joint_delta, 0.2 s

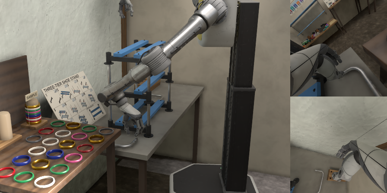R joints 122 92 -121 95 -87 69 -121, 572 -458 569, -17 13 -98, 78 -58 -22, 59, tips 12 13 134, 26 88 136, 7 88 135, -11 43 71. L joints 44 43 -76 62 -100 92 10, 464 327 67, 0 0 -100, 95 -31 0, 29, tips 15 -28 134, 25 -73 135, 7 -73 135, -11 -44 71. Torso joints 827. Base. Camera 293 2029 809, 6 -95 -31, -100 -6 0

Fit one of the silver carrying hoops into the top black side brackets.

R500500500500500500500501t500499500i500500500m500500500r500500500 L495484497470495489486499t500500500i500500500m500500500r500500500 B500500500
